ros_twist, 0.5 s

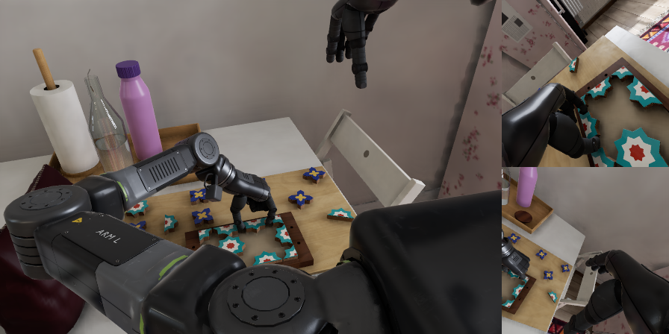R 437 22 409, 0 0 -100, 100 0 0, 96, tips 15 -12 123, 21 106 124, 4 106 125, -13 107 122, -28 104 102. L 504 177 45, 0 0 -100, -6 100 0, 31, tips 16 -15 125, 15 -78 126, 6 -44 69, -10 -39 60, -22 -40 55. Base. Camera -105 248 621, 82 -9 -57, -15 -99 -6

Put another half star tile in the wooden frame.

right_twist: {linear: {x: 0.001, y: -0.001, z: 0.000}, angular: {x: 0.00, y: 0.00, z: 0.00}}
right_gripper: {position: 0.096}
right_thumb: {thumb_x: 0.000, thumb_y: 0.000, thumb_z: 0.000}
right_index: {index_x: 0.000, index_y: 0.000, index_z: 0.000}
right_middle: {middle_x: 0.000, middle_y: 0.000, middle_z: 0.000}
right_ring: {ring_x: 0.000, ring_y: 0.000, ring_z: 0.000}
right_little: {little_x: 0.000, little_y: 0.000, little_z: 0.000}
left_twist: {linear: {x: 0.008, y: -0.132, z: 0.028}, angular: {x: 0.00, y: 0.00, z: -0.33}}
left_gripper: {position: 0.031}
left_thumb: {thumb_x: 0.000, thumb_y: 0.000, thumb_z: 0.000}
left_index: {index_x: 0.000, index_y: 0.000, index_z: 0.000}
left_middle: {middle_x: 0.000, middle_y: 0.000, middle_z: 0.007}
left_ring: {ring_x: 0.000, ring_y: -0.002, ring_z: 0.008}
left_little: {little_x: -0.001, little_y: 0.001, little_z: 0.007}
cmd_vel: {linear: {x: 0.000, y: 0.000}, angular: {z: 0.000}}
